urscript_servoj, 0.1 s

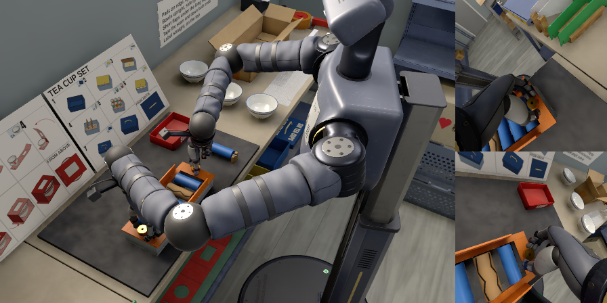R joints 73 15 -93 104 64 -110 160, 435 -38 81, -6 20 -98, 30 -93 -21, 28, tips 15 26 125, 24 68 126, 6 70 125, -10 40 66, -22 39 60. L joints 78 34 -92 80 90 -103 -159, 522 222 80, 19 -10 -98, 88 -44 21, 30, tips 15 -24 124, 24 -69 125, 6 -68 125, -10 -40 66, -22 -39 60. Torso joints 761. Base. Camera 206 921 1055, 10 -73 -68, -99 -17 3
servoj([1.2796, 0.2688, -1.6244, 1.8149, 1.1224, -1.9246, 2.7976]) # right
rq_move(181) # right
set_thumb([0.015, 0.026, 0.125]) # right
set_index([0.024, 0.068, 0.126]) # right
set_middle([0.006, 0.070, 0.125]) # right
set_ring([-0.010, 0.040, 0.066]) # right
set_little([-0.022, 0.039, 0.060]) # right
servoj([1.3602, 0.5890, -1.6049, 1.3968, 1.5786, -1.8000, -2.7771]) # left
rq_move(176) # left
set_thumb([0.015, -0.024, 0.124]) # left
set_index([0.024, -0.069, 0.125]) # left
set_middle([0.006, -0.068, 0.125]) # left
set_ring([-0.010, -0.040, 0.066]) # left
set_little([-0.022, -0.039, 0.060]) # left
set_torso([0.761])
set_base([0.000, 0.000, 0.0000])

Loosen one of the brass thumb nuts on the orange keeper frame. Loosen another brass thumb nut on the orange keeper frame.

servoj([1.3095, 0.2689, -1.6545, 1.8194, 1.1430, -1.8973, 2.7945]) # right
rq_move(203) # right
set_thumb([0.015, 0.031, 0.125]) # right
set_index([0.024, 0.063, 0.125]) # right
set_middle([0.006, 0.066, 0.126]) # right
set_little([-0.021, 0.039, 0.060]) # right
servoj([1.3598, 0.5902, -1.6014, 1.3971, 1.5847, -1.8006, -2.7605]) # left
rq_move(195) # left
set_thumb([0.015, -0.028, 0.124]) # left
set_index([0.024, -0.065, 0.125]) # left
set_middle([0.006, -0.063, 0.125]) # left
set_little([-0.021, -0.039, 0.060]) # left
set_torso([0.759])
